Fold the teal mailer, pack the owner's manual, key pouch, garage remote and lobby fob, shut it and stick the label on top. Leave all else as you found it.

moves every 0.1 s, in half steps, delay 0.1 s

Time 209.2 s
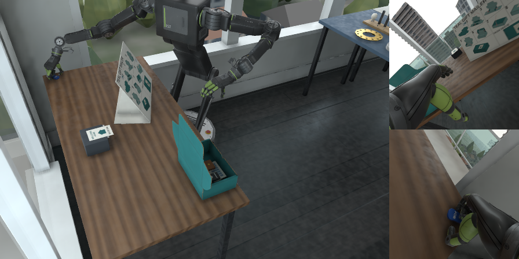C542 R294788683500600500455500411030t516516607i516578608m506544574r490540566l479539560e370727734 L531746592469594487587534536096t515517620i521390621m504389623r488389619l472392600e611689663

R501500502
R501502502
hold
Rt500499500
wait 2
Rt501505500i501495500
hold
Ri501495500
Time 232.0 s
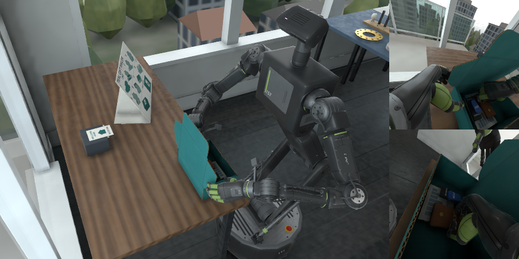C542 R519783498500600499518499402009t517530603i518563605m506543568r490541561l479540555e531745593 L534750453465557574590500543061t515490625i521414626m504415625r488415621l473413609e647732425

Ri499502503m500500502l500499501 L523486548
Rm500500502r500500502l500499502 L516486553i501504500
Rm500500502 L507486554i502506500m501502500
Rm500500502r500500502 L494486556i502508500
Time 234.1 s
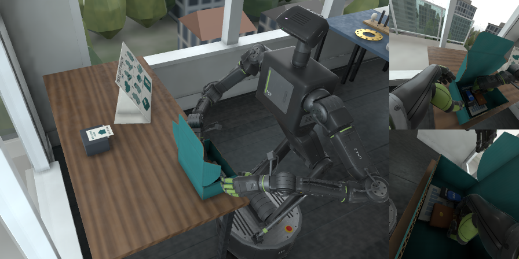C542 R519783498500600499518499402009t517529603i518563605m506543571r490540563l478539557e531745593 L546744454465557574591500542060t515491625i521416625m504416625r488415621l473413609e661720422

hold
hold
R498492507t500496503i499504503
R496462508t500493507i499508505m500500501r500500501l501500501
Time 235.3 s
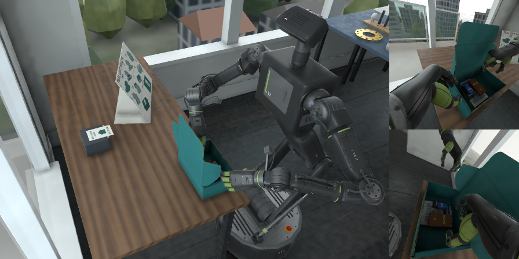C542 R519754509514599491503491400039t514509615i515584616m506543574r490540566l479539560e526739601 L547745459482571568598505522026t515475625i521435625m504434625r488434622l473432609e655721421

R472478563497526475500 L503498528477528499500t500495500i500502500
R470482561497526475500 L500500530477528499500t500497499m500502500
R471484558497526475500 L493502535474526502500t500497500
R472488553497526475500 L482502540473524507500
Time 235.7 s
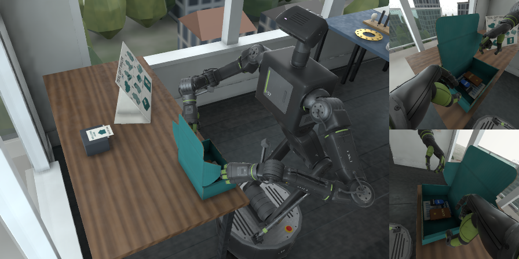C542 R513749521529595485482490402039t515509615i515584616m506543574r490540566l479539560e529737613 L547746465495582557600506500017t515469624i521437625m504438625r488437622l473435609e648723419

R473494547495528476500 L477504544473524507500
R473498542493530478500 L476506545473524507500m499500500
R474500539492530479500 L474504546473522510500
R474500536491528481500e528506529 L474504546473522510500
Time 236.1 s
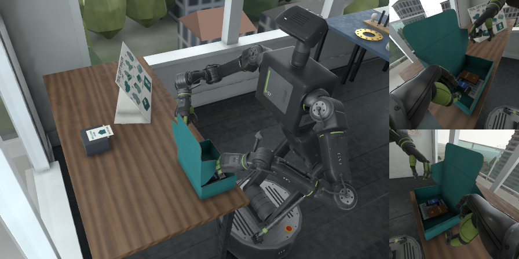C542 R508748530540588474460491409039t515509615i515584616m506543574r490540566l479539560e533736623 L542748473499592540598509481016t515469625i521437625m504437625r488437621l473435609e635728421

R476500535493528480500 L476506545473524510500
R478502534493530480500 L476506545473524507500
R478502534493530480500 L476506545473522507500
R478500534493530480500 L479506543474522509500
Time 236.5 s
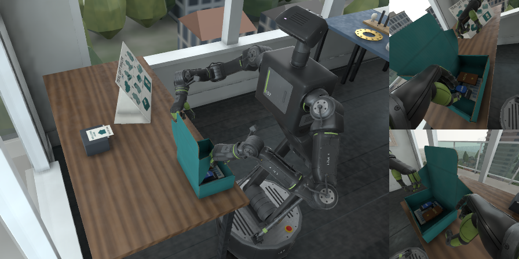C542 R503748537545580459439494421039t515509615i515584616m506543574r490540566l479539560e540736629 L537750482498598521592510463016t515469625i521437625m503437625r488437621l472435609e621732424

R478500534493528480500 L487502527485514506500
R481500531491526481500
R490500520495518489500 L502498499498500501500
hold
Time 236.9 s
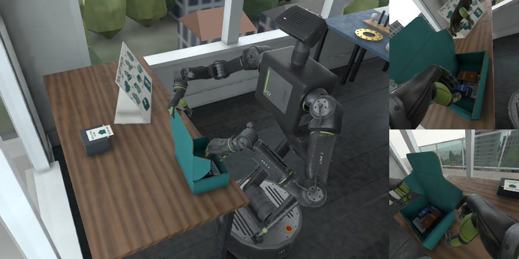C542 R498748543546571446424499435039t515509615i515584616m506543574r490540566l479539560e545736635 L534750486496599512589509455016t515469625i521437625m503437625r488437621l473435609e613733427

hold
hold
hold
hold
L506498498
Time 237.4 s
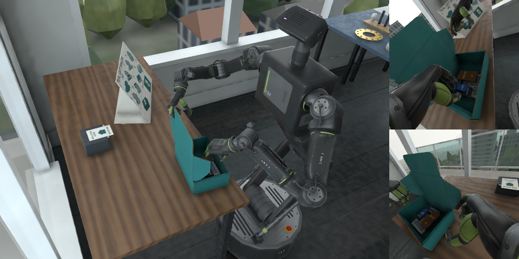C542 R498748543545570445423500436039t515509615i515584616m506543574r490540566l479539560e546736636 L534750486496599511589509455016t515469625i521437625m503437625r488437621l473435609e613733427

R505496496 L509498499
hold
hold
hold
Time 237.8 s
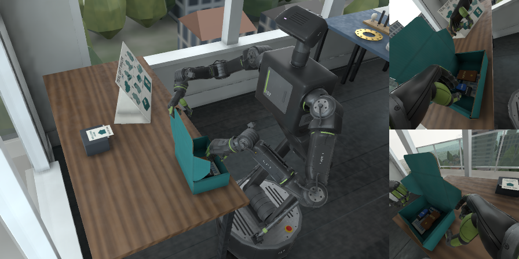C542 R498748543545571446423500436039t515509615i515584616m506543574r490540566l479539560e546736636 L535750486496599511589509455016t515469625i521437625m503437625r488437621l473435609e614733426

Rt500500501i500501501
Rt500497504i500505505m499501508r500499503
Rt501489508i502512508m498510529r500497518l501497510
Rt498484508i504517507m498537547r496520547l500505533
Rt497483504i505514503m498559541r496552552l496534547
Rt501489500i504507500m499553521r495566534l491563533
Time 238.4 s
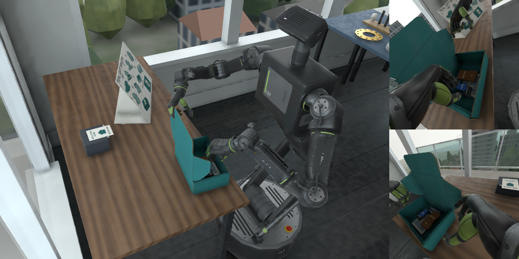C542 R498748543545570445423500436061t516499623i517598624m505552604r490538588l480536573e546736636 L535750486496599511589509455016t515469625i521437625m503437625r488437621l473435609e614733426

Rt501494499i502503500m501525504r500549510
Rm501511499l498529496
Rm500507499r502507499l501511495
R499498498499502498500t500509501i500488501m500493499r501491499l501491503 L493500508498504501500
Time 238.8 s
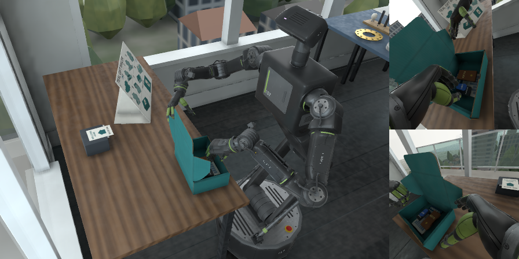C542 R498748543545570445423500436096t515488623i521606624m504601626r487604623l471597606e546736636 L535750486496599511589509455016t515469625i521437625m503437625r488437621l473435609e614733426

R491500494498506497500t500513502i500488501m500489500l500489503 L473502527494516505500
R483500490495510496500t500516501i501488500m500488500r500490499l500491503 L456504545488526507500
R479500488493510498500t500513500i501490499m500488500r500489500l500496501 L449506549486528508500
R477500489492510496500t500504500i500501500m499500500r500493500l500501500 L453514544488526507500
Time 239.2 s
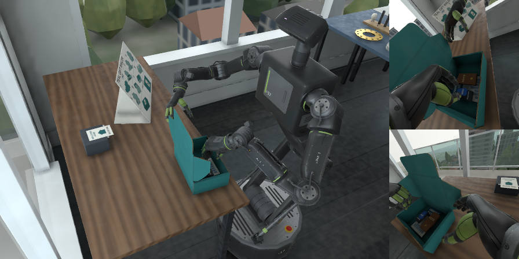C542 R496748542544569442421500439078t515500625i521592626m504594625r488595622l473588609e546737634 L529751491494600507583508445016t515469625i521437625m503438625r488437621l473435609e606734430

R479498488494512495500t500505500i500496500m500497500r500492500l500499500 L462528535490520507500
R481498487495512496500t500507500i500494500m500496500l500499500 L471544521494514505500
R483500487495512496500t500508500 L482562506
R482500489493512498500 L490572500500502503500
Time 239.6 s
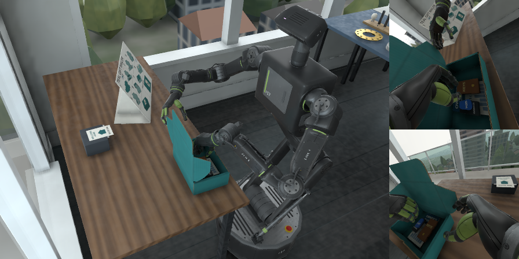C542 R490749539542564436416500446064t515508625i521586625m504588625r488586621l473587609e545739631 L520757499491600500574507433016t515469625i521437625m503438625r488437621l473435609e596735436

R481498487493512498500t500498500i500502500m500499500 L496570498
R479498488494512495500 L502558499
R479500488494512495500 L502544499
R487500482495510496500 L503534500
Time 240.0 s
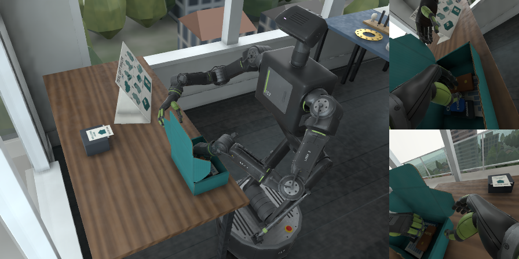C542 R486749536537560429412500453058t515511625i521583625m504584625r488585621l472587609e545741628 L518772498490600500573507432016t515469625i521437625m503438625r488437621l473435609e600740439

R506502471 L503528500
R522502462 L506528498
R527502456 L506528495
R532500462 L508526494m501499500
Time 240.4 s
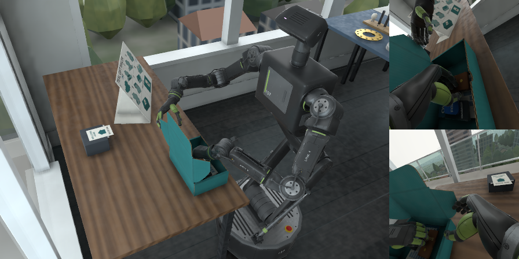C542 R485750531535558426409501458060t515510625i521584625m503585625r488585621l472587609e545743625 L517776499488599501573510432014t515469625i521441624m503438625r488437621l473435609e601741440

R536502488
R543500508 Li500495503
R548496512 Lm500499501
R550492503 Li501494503
